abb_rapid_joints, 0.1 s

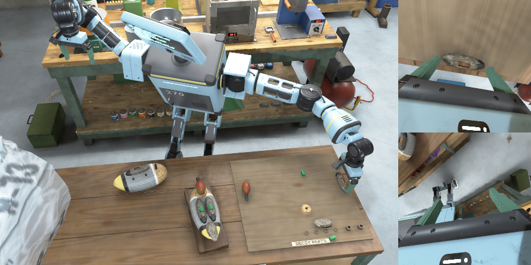R joints 36 130 29 98 -40 114 -153, 308 -392 444, 0 0 -100, 0 -100 0, 110. L joints 107 87 -86 49 94 -85 -108, 333 796 40, 0 0 -100, -94 -34 0, 110. Torso joints 398. Base. Camera 1264 416 1221, -65 -19 -74, -27 96 -1
T_ROB_R: MoveAbsJ [35.9,129.9,29.2,97.8,-40.2,114.2,-153.1], vmax, fine, tool0;
T_ROB_R: g_MoveTo 110.0;
T_ROB_L: MoveAbsJ [107.2,87.3,-86.3,49.3,93.7,-84.7,-108.4], vmax, fine, tool0;
T_ROB_L: g_MoveTo 109.6;
Set_torso [398.3];
Set_base [0.0,0.0,0.0];

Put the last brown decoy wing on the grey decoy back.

T_ROB_L: MoveAbsJ [105.5,86.8,-87.0,48.7,95.3,-82.7,-108.7], vmax, fine, tool0;
